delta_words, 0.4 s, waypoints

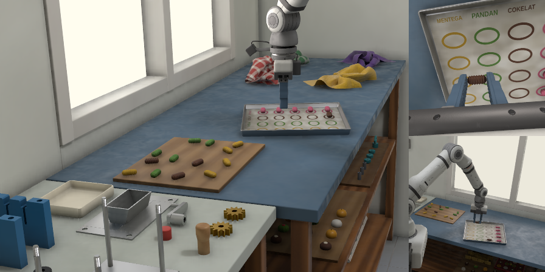R 196 418 1682, 0 100 -1, 14 1 99, 30. Base. Camera 490, -1 29 96, 100 5 0

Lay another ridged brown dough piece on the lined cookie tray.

R right 70 down 15 away 64 ccw 2 close 1 B500500500
